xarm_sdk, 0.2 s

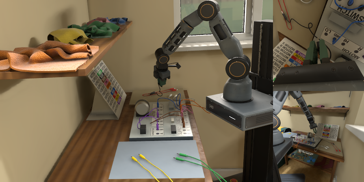R 323 -343 177, -13 -38 -91, -14 92 -37, 10. Base. Camera 1025 1191 676, -32 -90 -31, -93 35 -6
arm.set_servo_cartesian([323.2, -342.6, 177.4, -158.2, -10.3, -175.3])
arm.set_gripper_position(88)
base.move(0.0, 0.0, 0.0)

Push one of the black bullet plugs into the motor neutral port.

arm.set_servo_cartesian([347.3, -297.0, 178.8, -158.2, -0.3, -176.2])
arm.set_gripper_position(4)
